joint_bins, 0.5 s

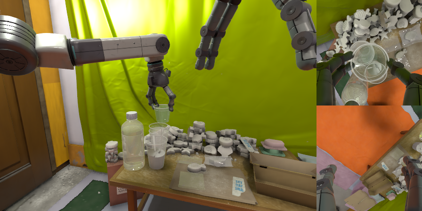R joints 96 -2 -68 81 64 -107 -16, 670 101 380, 0 0 -100, 0 100 0, 126, tips 0 -75 146, 12 74 147, -12 74 147. L joints 62 38 -24 73 38 -85 117, 772 513 219, 21 8 -97, 35 -94 0, 63, tips 0 43 146, 12 -37 146, -12 -37 146. Torso joints 28. Camera 449 -57 369, 46 86 -22, 88 -47 -2

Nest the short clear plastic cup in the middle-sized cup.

128 128 128 128 128 128 128 255 128 128 128 128 128 128 128 128 128 126 131 131 121 130 134 121 97 128 128 128 128 128 128 128 128 128 128
